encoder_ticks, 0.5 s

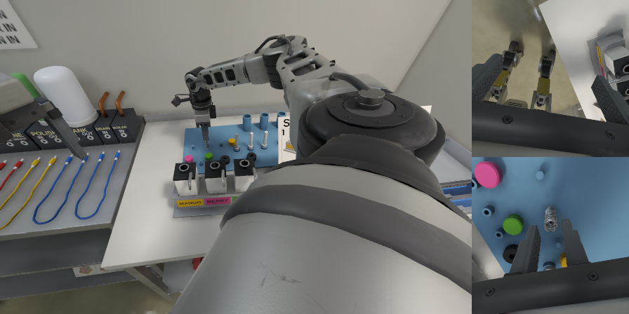R joints 80 64 -103 63 -83 68 -39, 459 -514 76, 0 0 -100, 60 -80 0, 27. L joints 117 -1 -99 80 -62 86 -102, 396 -78 335, 0 0 -100, 0 -100 0, 110. Torso joints 466. Base. Head -61 46. Camera 80 -70 541, 34 -61 -72, -87 -49 0
2957,2782,872,2763,1099,2824,1603,27,3378,2042,922,2959,1343,3031,883,110,466,0,0,2048,1359,2568

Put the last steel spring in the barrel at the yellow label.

2929,2767,872,2743,1106,2796,1591,27,3378,2042,922,2959,1343,3031,883,110,466,0,0,2048,1359,2568
